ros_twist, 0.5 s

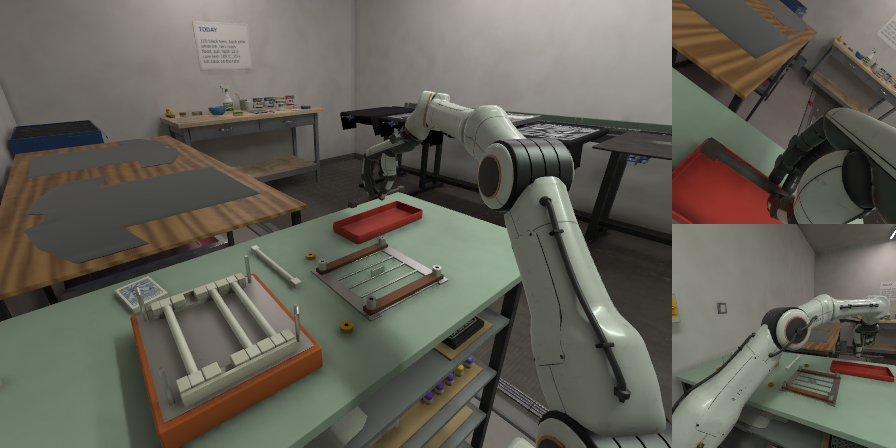R 776 -329 112, 6 1 -100, 100 6 6, 8, tips 22 53 175, 33 82 177, 9 82 177, -15 61 79, -31 60 72. Base. Camera 57 355 468, 73 -53 -42, -60 -80 -2

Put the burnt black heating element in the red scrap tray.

twist: {linear: {x: 0.005, y: -0.016, z: -0.078}, angular: {x: 0.00, y: 0.00, z: -0.04}}
gripper: {position: 0.000}
thumb: {thumb_x: 0.000, thumb_y: 0.000, thumb_z: 0.000}
index: {index_x: 0.000, index_y: 0.000, index_z: 0.000}
middle: {middle_x: 0.000, middle_y: 0.000, middle_z: 0.000}
ring: {ring_x: 0.000, ring_y: 0.000, ring_z: 0.000}
little: {little_x: 0.000, little_y: 0.000, little_z: 0.000}
cmd_vel: {linear: {x: 0.000, y: 0.000}, angular: {z: 0.000}}
